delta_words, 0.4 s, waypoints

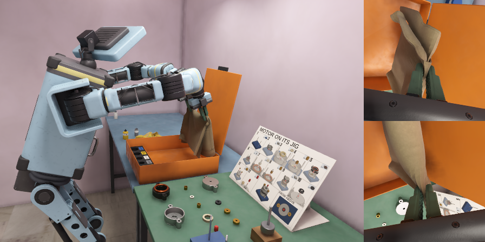R 139 347 1276, 36 93 8, 86 -36 36, 7. L 72 344 1442, 36 93 9, 86 -37 36, 8. Base. Camera 642, 1 28 96, 100 -5 0

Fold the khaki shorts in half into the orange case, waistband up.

R right 29 down 30 away 12 tipaway 1 tipright 3 close 1 L right 30 down 30 away 12 tipaway 1 tipright 2 close 3 B500500500
